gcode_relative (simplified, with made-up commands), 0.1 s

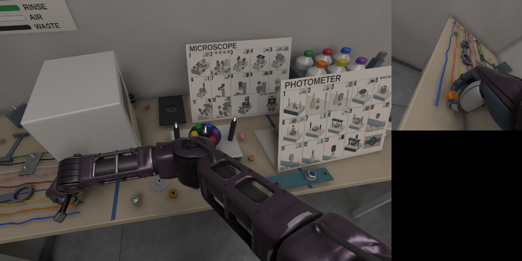R 404 292 26, 0 0 -100, 39 92 0, 14, tips 13 25 104, 20 52 105, 5 52 106, -8 34 49, -18 34 44. Base. Head -12 48. Camera 128 -16 564, 65 -14 -74, -21 -98 0

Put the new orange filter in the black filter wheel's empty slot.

G91 G1 X-3.3 Y-7.3 Z6.5 A0.0 B0.0 C0.0 S0.0
